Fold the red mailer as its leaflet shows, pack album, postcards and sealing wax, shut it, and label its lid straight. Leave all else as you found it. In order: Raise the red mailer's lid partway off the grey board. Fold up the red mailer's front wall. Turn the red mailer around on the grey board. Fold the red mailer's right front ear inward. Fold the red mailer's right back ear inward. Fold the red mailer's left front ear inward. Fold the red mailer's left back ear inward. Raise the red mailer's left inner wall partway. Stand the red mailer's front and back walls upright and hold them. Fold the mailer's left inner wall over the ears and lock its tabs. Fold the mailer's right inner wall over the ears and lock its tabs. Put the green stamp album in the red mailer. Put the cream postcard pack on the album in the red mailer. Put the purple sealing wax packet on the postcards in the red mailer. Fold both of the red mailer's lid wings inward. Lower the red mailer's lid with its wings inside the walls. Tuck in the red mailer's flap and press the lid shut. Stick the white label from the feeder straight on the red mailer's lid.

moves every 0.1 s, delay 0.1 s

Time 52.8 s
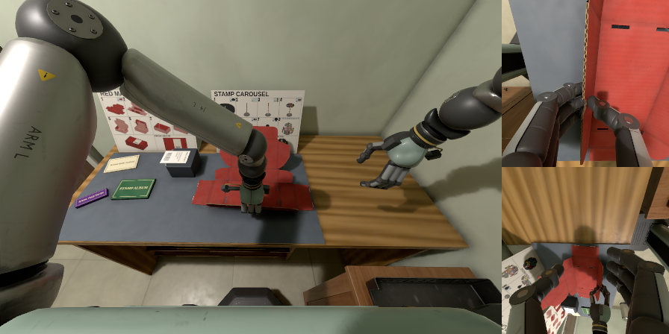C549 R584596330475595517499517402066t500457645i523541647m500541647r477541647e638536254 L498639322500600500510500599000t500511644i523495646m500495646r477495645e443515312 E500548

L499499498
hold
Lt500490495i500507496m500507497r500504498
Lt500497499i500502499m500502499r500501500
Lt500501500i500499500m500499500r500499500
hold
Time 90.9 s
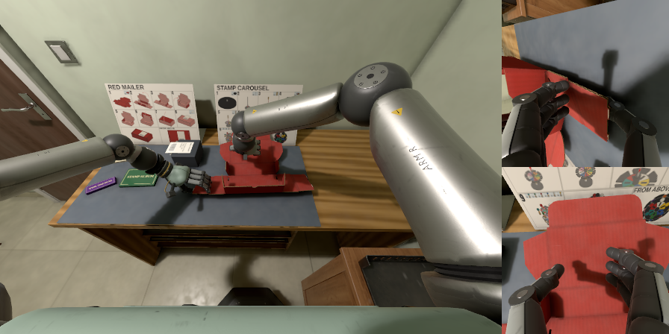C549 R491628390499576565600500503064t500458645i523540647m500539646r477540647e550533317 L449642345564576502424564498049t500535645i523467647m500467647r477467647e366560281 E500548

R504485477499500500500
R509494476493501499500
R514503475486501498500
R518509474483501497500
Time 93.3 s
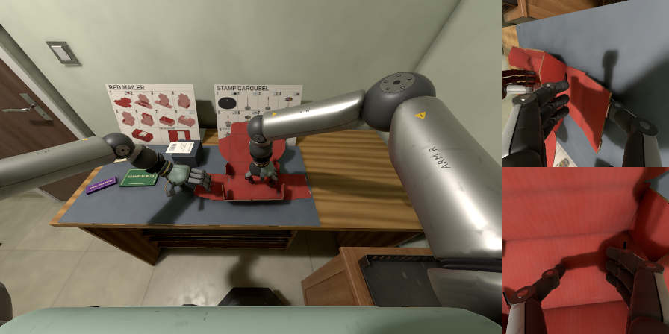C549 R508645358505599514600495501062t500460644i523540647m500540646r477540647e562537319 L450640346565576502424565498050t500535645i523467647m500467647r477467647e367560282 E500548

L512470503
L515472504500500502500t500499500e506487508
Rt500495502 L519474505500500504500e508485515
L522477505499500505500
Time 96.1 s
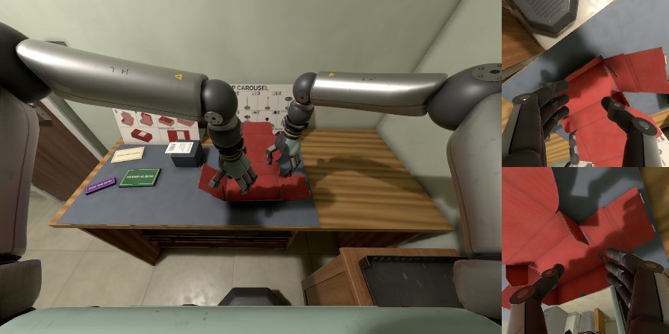C549 R527623360480598492580511442064t500458645i523540647m500540646r477540647e586532311 L488615333504599516424492564049t500534645i523467647m500467647r477467647e415519309 E500548

R531493502488530515500 L513511487510527510500e533495504
R532493503487530514500 L513512487510528511500
R531492503487530514500 L513512487510528511500
R531492503488531514500 L513511487510527510500
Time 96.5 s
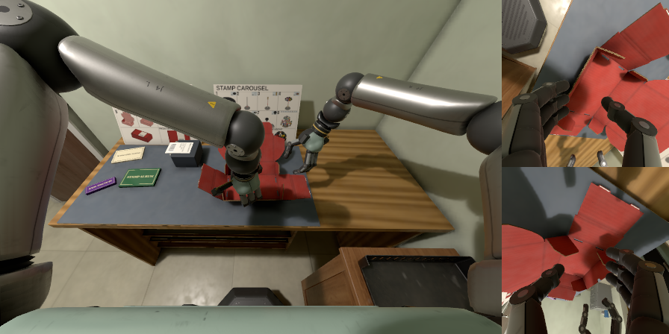C549 R538619362457590489548512413064t500458645i523540647m500540646r477540647e604540304 L492619329498596529455473585049t500534645i523467647m500467647r477467647e429515311 E500548

R531492502488531514500 L512511487510527510500
R523494500491523511500 L508508489507521508500
R510497499496510505500 L503503494503510504500
hold
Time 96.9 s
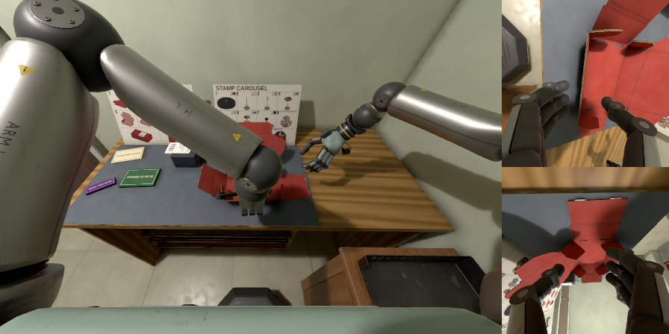C549 R551616363436577498504500400064t500458645i523540647m500540646r477540647e618548293 L498624324499590543496457590049t500534645i523467647m500467647r477467647e442515312 E500548

R496499500500500500500
L498500500
hold
hold
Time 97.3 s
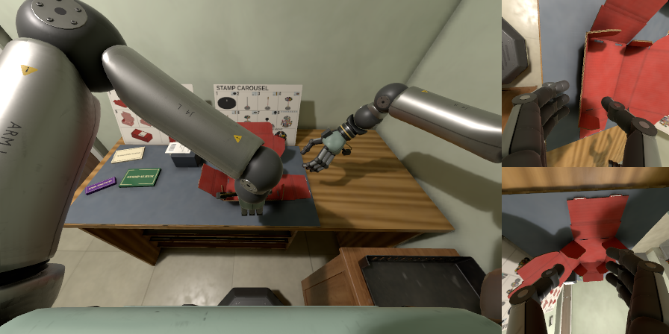C549 R552616363436577498504500400064t500458645i523540647m500540646r477540647e619549292 L498624324499590543497457590049t500534645i523467647m500467647r477467647e444515311 E500548

hold
R497498498 L498500498
R496498498
R497499499
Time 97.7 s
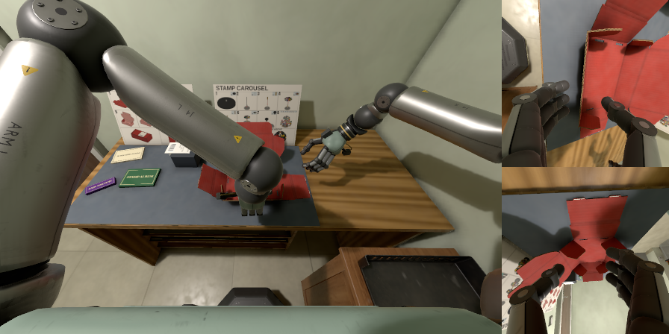C549 R551616363436577498504500400064t500458645i523540647m500540646r477540647e619549292 L498624324499590543497457590049t500534645i523467647m500467647r477467647e443515312 E500548

hold
hold
Ri500501500m500501500r500501500
Rt500491501i500510501m500510501r500510501
Rt500469497i500531498m500531498r500529498
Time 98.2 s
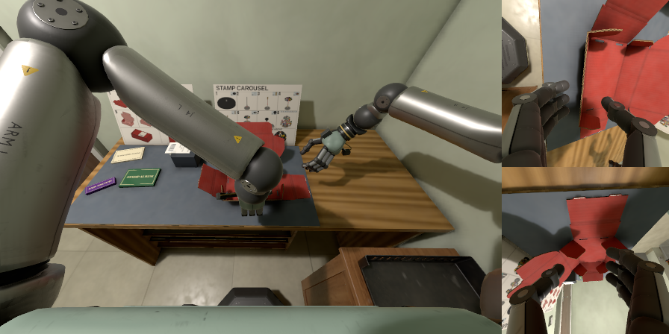C549 R551616363436577498504500400064t500458645i523540647m500540647r477540647e619549292 L498624324499590543497457590049t500534645i523467647m500467647r477467647e443515312 E500548

Rt500453489i500548490m500550489r500547490
Rt500449480i500547485m500549483r500546485
Rt500463481i500532485r500537482
Ri500519488m500518489
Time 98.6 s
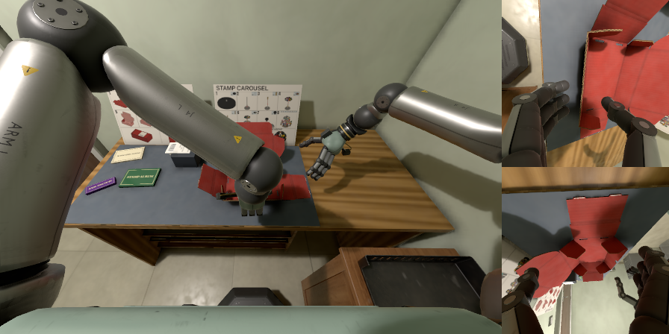C549 R551616363436577498504500400126t500413636i523589638m500590637r477588638e619549292 L498624324499590543497457590049t500534645i523467647m500467647r477467647e443515312 E500548

Rt500490492
Rt500495495m500504497
Rt500496496
R499502501499498501500t500500501i500497502m500497502r500497502 L499501500t500498500i500502500m500503500r500503500
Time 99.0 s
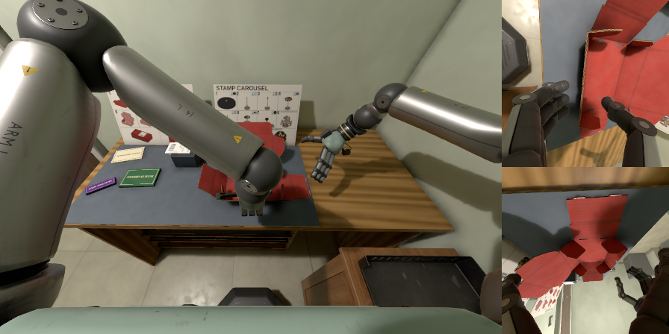C549 R551616363436577498504500400126t500400626i523602629m500602629r477601629e619549292 L498624324499590543497457590049t500534645i523467647m500467647r477467647e443515312 E500548

R497514506497493505500t500504505i500493504m500493504r500493504 L498507502t500495500i500505500m500505500r500505500
R495525512496488509500t500509508i500490506m500490506r500490506 L497514505m500505500r500505500e501509504
R494530515495486511500t500512509i500489507m500489507r500489507 L497517508t500495500i500505500m500505500r500505500
R492529514496487510500t500513510i500489508m500489508r500488508e436510542 L497516508t500498500i500501500m500501500r500501500
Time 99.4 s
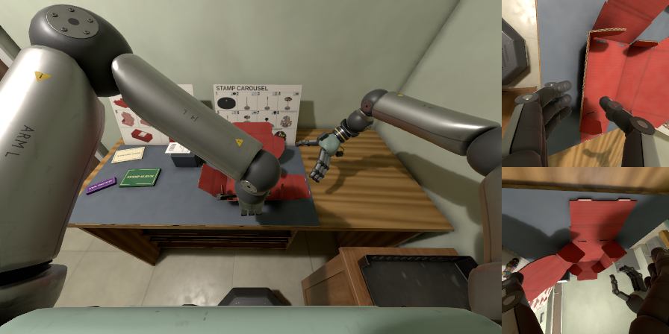C549 R550624367430569485517496402126t500403631i523594634m500594634r477593634e611551300 L497628326498590543497457590041t500531645i523471647m500472647r477471647e444517313 E500548

R486528511498491507500t500512509i500489508m500489508r500489508e443517531 L497515506501501500500t500492498i500505499m500505499r500505499
R479527505499494504500t500505504i500494504m500493505r500495504 L497514504t500499500i500502500m500502500r500502500
R472523498t500504503i500495503m500494503r500496503 L498514504t500495499i500503499m500503499r500503499
R468516496500500501500t500503502r500498501 L499515505t500502501i500499500m500499500r500499500
